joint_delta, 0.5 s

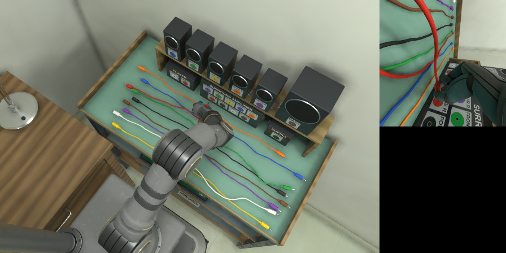R joints 5 43 -1 107 -81 -46 -19, 561 79 36, 68 7 -73, -5 100 5, 2, tips 12 29 104, 14 50 106, 6 38 54. Torso joints 588. Base. Camera 111 -148 1062, 32 21 -92, 56 -83 0

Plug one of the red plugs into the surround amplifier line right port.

R523366487659545500464498t501506498i501494498m500500500 B500500500
